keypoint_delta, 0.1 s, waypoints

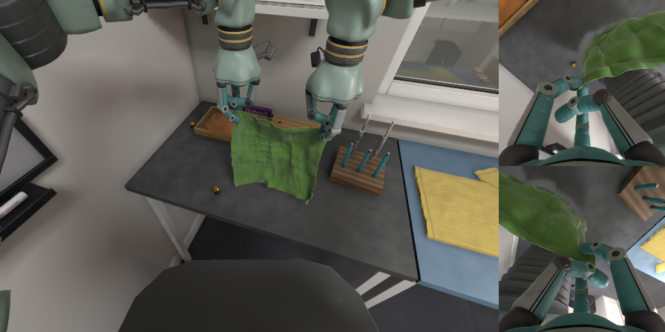R 148 295 365, 0 100 0, 94 0 -33, 14, tips 0 28 103, 8 3 145, -8 3 146. L -24 294 426, 0 100 0, 95 0 -32, 14, tips 0 -28 102, 8 -3 146, -8 -3 146. Base. Head -1 47. Camera 565, 0 74 68, 100 0 0

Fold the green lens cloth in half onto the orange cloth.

R492506470512499496486500505t500500499i496499499m504499498 L488506471488500505514500496t500499500i497500499m504501498 B500500500 E500499
